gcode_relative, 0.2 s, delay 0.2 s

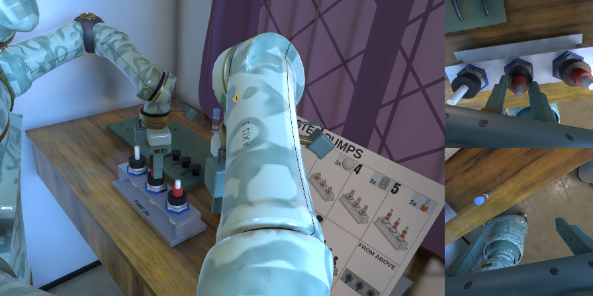R 441 -233 283, 0 0 -100, 0 -100 0, 110. L 440 185 117, 0 0 -100, -6 -100 0, 33. Base. Camera 259 -546 614, 37 78 -50, 92 -39 8

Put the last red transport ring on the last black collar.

T2 G91 G1 X-0.6 Y0.1 Z7.3
